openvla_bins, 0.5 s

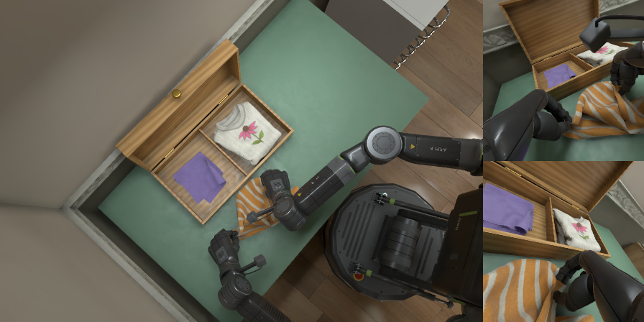R 85 79 1323, -3 16 99, -25 -96 15, 18, tips 15 24 125, 24 58 126, 7 56 125, -10 40 66, -21 39 59. L -23 231 1273, 26 -12 96, 65 75 -8, 0, tips 15 -41 124, 24 -48 125, 6 -48 124, -10 -43 56, -22 -42 51. Base. Camera 2115, 0 -15 -99

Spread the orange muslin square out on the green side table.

128 128 128 128 128 128 9 128 133 127 128 121 128 128 123 128 128 128 128 128 128 128 128 128 128 128 128 128 0 128 128 128 128 128 128 128 128 128 128 128 128 128 128 128 128 128 128
